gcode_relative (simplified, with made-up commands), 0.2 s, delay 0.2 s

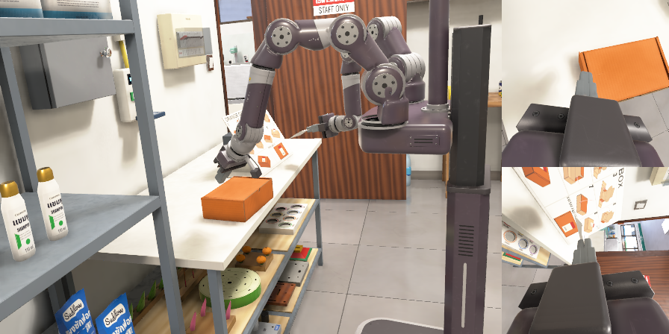R 481 -418 952, 92 -32 -22, 20 -8 98, 0. L 554 241 933, 65 -24 -72, -36 -93 -2, 0. Base. Camera -172 1415 1339, 45 -85 -27, -89 -44 -9

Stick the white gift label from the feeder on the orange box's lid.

T1 G91 G1 X16.2 Y43.4 Z9.0 A-0.3 B0.0 C2.0 S0.0
T2 G91 G1 X10.7 Y-11.4 Z0.6 A0.2 B0.5 C-13.4 S0.0
